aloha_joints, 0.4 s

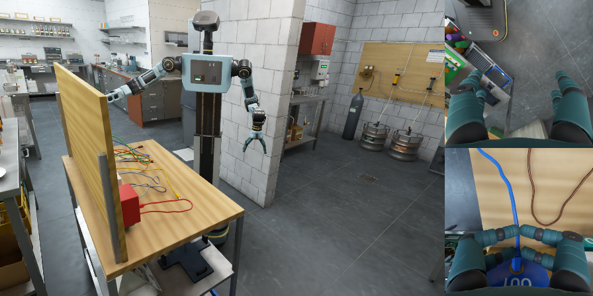R joints 0 56 9 55 57 -80 -78, 324 -641 965, -3 3 -100, 72 69 0, 0, tips 19 -6 110, 19 8 110, -19 10 108, -19 -11 108. L joints -29 14 14 122 19 -96 -94, 271 339 953, 0 0 -100, 0 100 0, 112, tips 19 66 131, 19 -66 131, -19 -66 131, -19 66 131. Torso joints 927. Base. Camera 1671 204 1540, -92 -4 -39, -7 100 5
[-0.503, 0.250, 0.238, 2.127, 0.329, -1.667, -1.635, 1.00, 0.019, 0.066, 0.131, 0.019, -0.066, 0.131, -0.019, -0.066, 0.131, -0.019, 0.066, 0.131, 0.000, 0.973, 0.158, 0.968, 1.000, -1.395, -1.355, 0.00, 0.019, -0.006, 0.110, 0.019, 0.008, 0.110, -0.019, 0.010, 0.108, -0.019, -0.011, 0.108, 0.927, 0.000, 0.000, 0.000]

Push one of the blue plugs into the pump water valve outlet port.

[-0.504, 0.249, 0.238, 2.129, 0.329, -1.667, -1.635, 1.00, 0.019, 0.066, 0.131, 0.019, -0.066, 0.131, -0.019, -0.066, 0.131, -0.019, 0.066, 0.131, -0.004, 0.969, 0.154, 0.992, 0.999, -1.401, -1.341, 0.32, 0.019, -0.027, 0.111, 0.019, 0.026, 0.111, -0.019, 0.026, 0.111, -0.019, -0.031, 0.112, 0.927, 0.000, 0.000, 0.000]
